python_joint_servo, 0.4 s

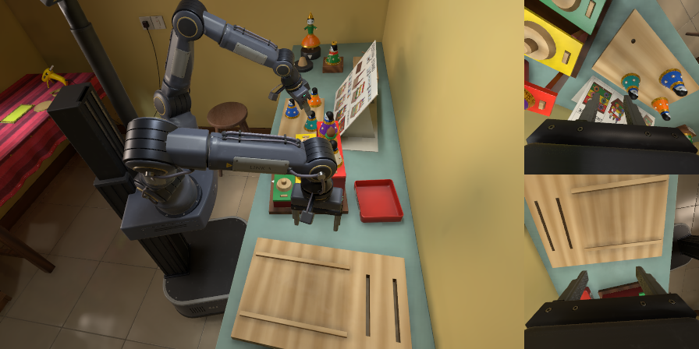R joints 39 24 29 82 -32 75 -73, 469 -409 1022, 0 1 -100, -93 36 0, 86. L joints -45 41 -40 92 -6 41 33, 555 125 985, 32 10 -94, -29 96 0, 42. Torso joints 515. Base. Camera 361 -833 1670, -1 69 -72, 99 -11 -12
right.servo_j([0.681, 0.415, 0.514, 1.431, -0.556, 1.304, -1.273])
right.gripper.move(0.086)
left.servo_j([-0.783, 0.719, -0.703, 1.610, -0.098, 0.713, 0.573])
left.gripper.move(0.042)
torso.move(0.515)
base.move(0.000, 0.000, 0.000)

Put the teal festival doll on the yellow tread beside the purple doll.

left.servo_j([-0.606, 0.765, -0.709, 1.578, -0.068, 0.639, 0.542])
